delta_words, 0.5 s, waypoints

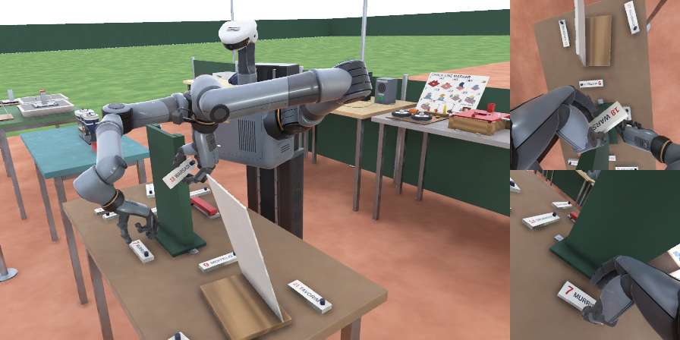R -356 559 1020, -1 100 0, 83 1 56, 44, tips 17 17 123, 26 77 125, 6 77 125, -13 40 67. L -194 336 948, -71 58 40, -58 -80 15, 27, tips 17 -24 123, 25 -68 125, 6 -68 125, -13 -42 56. Base. Camera 612, -1 34 94, 100 3 0

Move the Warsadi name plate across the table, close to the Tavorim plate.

R right 0 tipaway 0 open 1t500500500i500501500m500500500r500500500 L right 89 down 43 away 48 tipaway 3 ccw 11 tipleft 4 close 15t501487497i499507498m500507498r500500500 B500500500
